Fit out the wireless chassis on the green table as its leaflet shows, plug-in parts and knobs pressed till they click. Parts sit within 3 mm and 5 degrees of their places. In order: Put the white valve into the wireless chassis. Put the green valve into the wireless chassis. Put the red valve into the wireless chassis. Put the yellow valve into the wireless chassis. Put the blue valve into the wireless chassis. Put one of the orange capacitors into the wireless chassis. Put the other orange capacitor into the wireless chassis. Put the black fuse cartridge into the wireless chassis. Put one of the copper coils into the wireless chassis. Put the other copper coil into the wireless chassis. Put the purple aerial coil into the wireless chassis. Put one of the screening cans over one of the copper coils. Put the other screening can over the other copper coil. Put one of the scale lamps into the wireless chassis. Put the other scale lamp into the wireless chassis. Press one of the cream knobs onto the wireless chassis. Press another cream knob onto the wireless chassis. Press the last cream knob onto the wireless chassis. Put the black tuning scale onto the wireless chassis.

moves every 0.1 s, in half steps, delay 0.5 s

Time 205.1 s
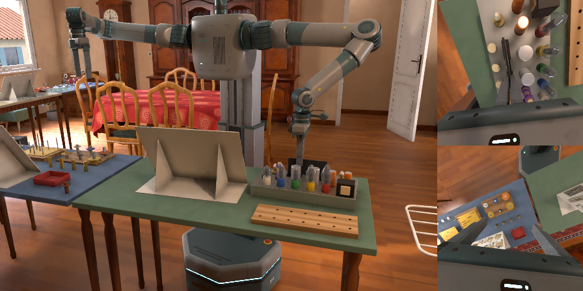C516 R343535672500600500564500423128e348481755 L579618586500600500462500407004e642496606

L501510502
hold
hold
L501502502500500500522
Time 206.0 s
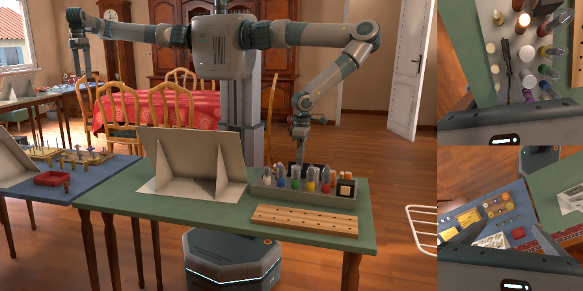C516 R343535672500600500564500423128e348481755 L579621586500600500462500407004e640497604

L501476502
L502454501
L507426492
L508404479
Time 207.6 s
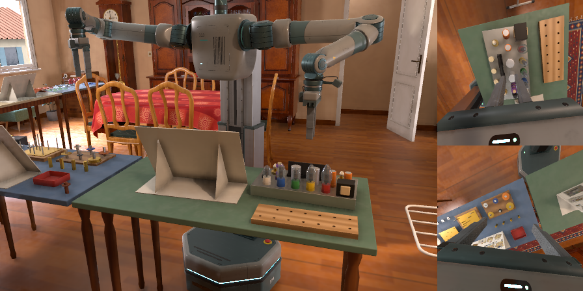C516 R343535672500600500564500423128e348481755 L585584571500600500462500407026e649490621

hold
hold
hold
hold
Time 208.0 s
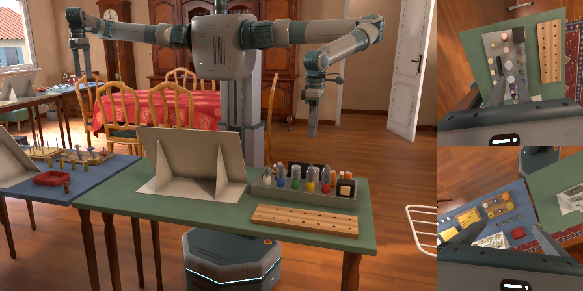C516 R343535672500600500564500423128e348481755 L586583569500600500462500407026e649490620

hold
hold
hold
hold
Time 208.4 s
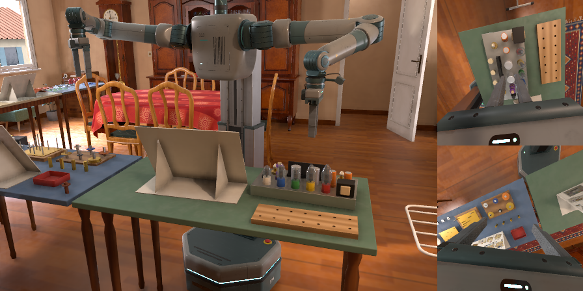C516 R343535672500600500564500423128e348481755 L586583569500600500462500407026e649490620

hold
hold
hold
hold
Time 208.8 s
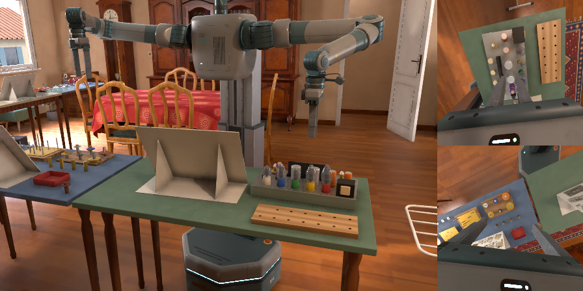C516 R343535672500600500564500423128e348481755 L586583569500600500462500407026e649490620

done
